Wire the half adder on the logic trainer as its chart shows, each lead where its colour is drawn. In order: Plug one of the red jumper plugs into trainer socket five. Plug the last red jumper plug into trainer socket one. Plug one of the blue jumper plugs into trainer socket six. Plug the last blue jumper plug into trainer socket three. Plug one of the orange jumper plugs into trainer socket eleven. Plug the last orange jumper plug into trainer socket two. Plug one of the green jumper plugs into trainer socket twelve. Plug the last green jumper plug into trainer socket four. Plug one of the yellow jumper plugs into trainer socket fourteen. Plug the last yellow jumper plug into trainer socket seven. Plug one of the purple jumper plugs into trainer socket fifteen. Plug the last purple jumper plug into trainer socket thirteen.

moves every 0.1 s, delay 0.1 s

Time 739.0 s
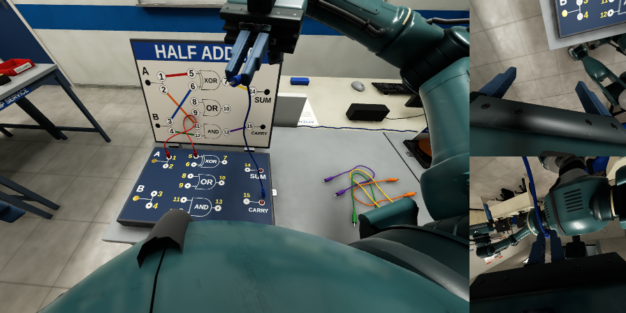C549 R500529307466536413593501464011e584530326 L400568284500600501587500452110e372513213 E483550

R488534508506499497500e488503505
R489534508508499497500
R488535510511498496500
R486536513515496495500
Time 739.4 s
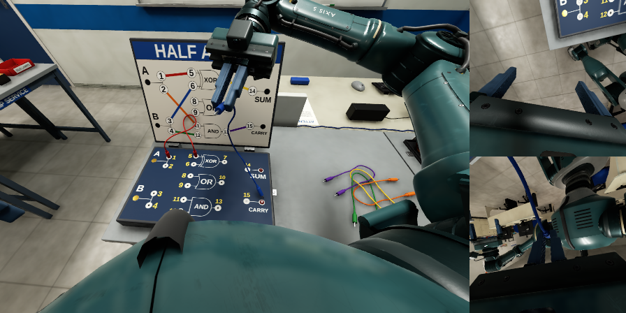C549 R494545312470549418594500466011e578531328 L400567284500600501587500452110e372513213 E483550

R481538518522495493500
R477539522528494491500e467483506
R475539525531494491500
R475538527532494492500
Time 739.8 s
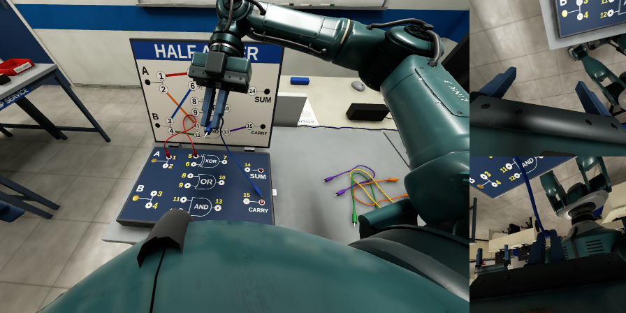C549 R484563321485579441597500475011e564526331 L400568284500600501587500452110e372513213 E483550

R475537528533494493500
R475537528533494493500
R475539527533493494500
R477540526533493495500e470492496
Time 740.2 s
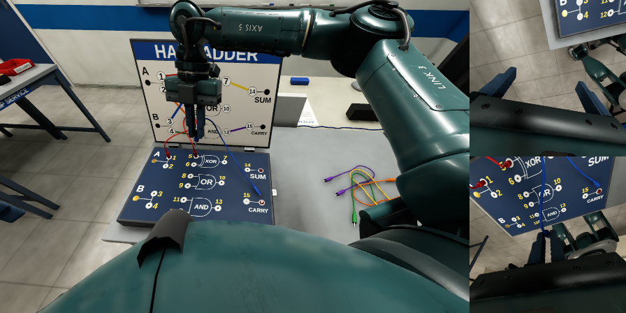C549 R474579333498599484599499485011e549522331 L400568284500600501587500452110e372513213 E483550

R480543524534493497500e470493495
R483544521534494497500e471499495
R487547517533494498500
R490548513532493499500
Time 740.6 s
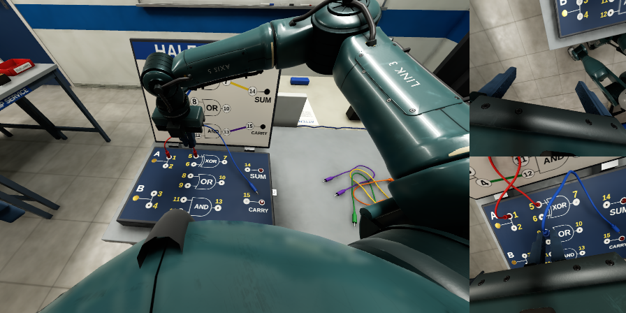C549 R466598342503594534600499495011e535522328 L400568284500600501587500452110e372513213 E483550

R493540507526494500500
R496528503518496501500
R499515501509498501500
hold
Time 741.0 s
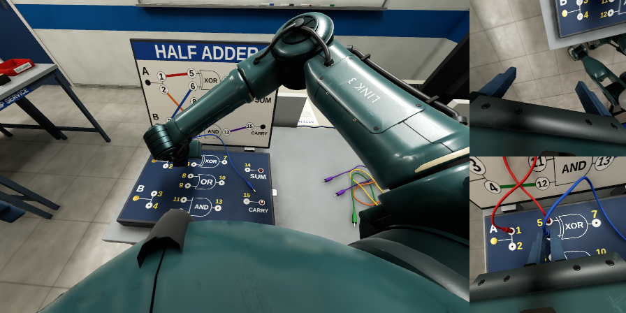C549 R464611345499581559600499502011e526527326 L400568284500600501587500452110e372513213 E483550

hold
hold
R500504499
R500509498499500500500
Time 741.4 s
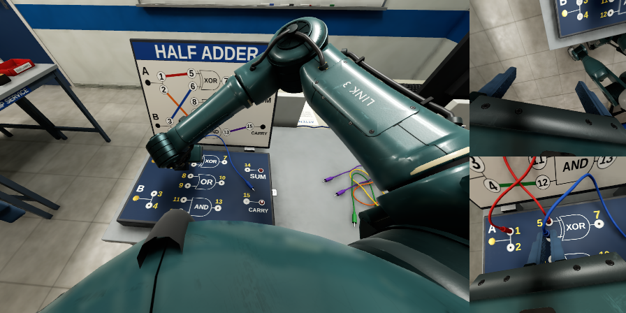C549 R464612345499580560600500502011e526527326 L400568284500600501587500452110e372513213 E483550

R501513498
R501514500
R500512500
R500509499
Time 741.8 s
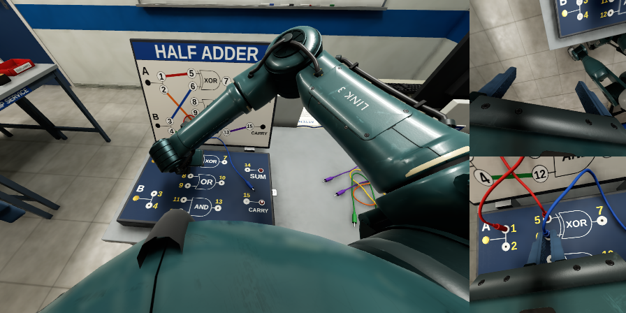C549 R464617344499580559600500502011e525531326 L400568284500600501587500452110e372513213 E483550

R500508499
R500509499
R501508499
R501509499
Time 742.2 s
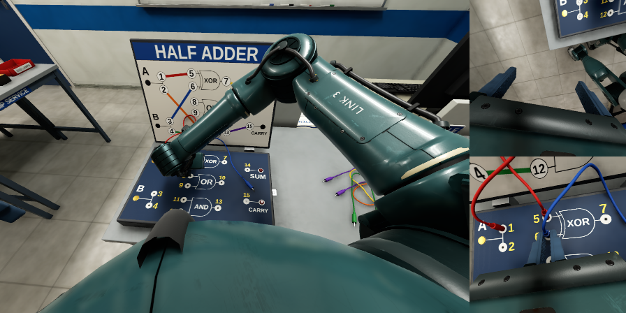C549 R464618344499580560600500502011e524532326 L400568284500600501587500452110e371513214 E483550

R501511498
R502511498
R502512498
R502512498
